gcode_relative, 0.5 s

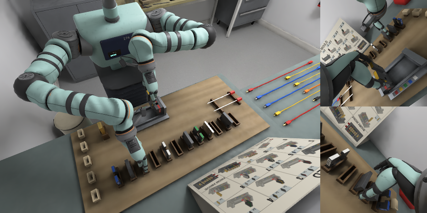R 674 -128 92, 0 0 -100, 100 0 0, 53, tips 13 -5 104, 12 84 105, 5 37 62. L 484 1 158, -12 0 -99, -99 0 12, 35, tips 13 -7 104, 13 -72 105, 5 -38 53. Camera 864 -145 646, -53 26 -81, 45 89 -1

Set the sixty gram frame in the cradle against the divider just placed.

T1 G91 G1 X0.1 Y0.7 Z0.1
T2 G91 G1 X0.0 Y1.2 Z-28.7 A-0.4 B-0.2 C0.5 S20.1
